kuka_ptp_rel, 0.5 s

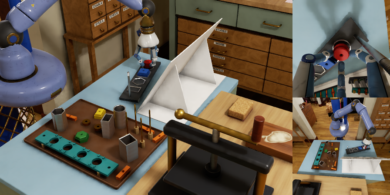R joints -71 54 -37 79 31 57 -1, 436 414 846, 5 -3 -100, 86 51 3, 36, tips 0 -31 147, 27 16 147, -14 8 142. Torso joints 505. Base. Camera 1264 -802 1660, -48 68 -56, 83 56 -3

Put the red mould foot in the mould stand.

PTP_REL {A1 -0.78, A2 0.66, A3 -0.88, A4 -0.16, A5 1.10, A6 0.12, A7 -0.87}
GRIP(23.7)
SET_thumb({thumb_x 0.0, thumb_y -3.4, thumb_z 1.5})
SET_index({index_x 4.7, index_y 3.9, index_z 1.9})
SET_middle({middle_x -4.2, middle_y 2.0, middle_z 1.8})
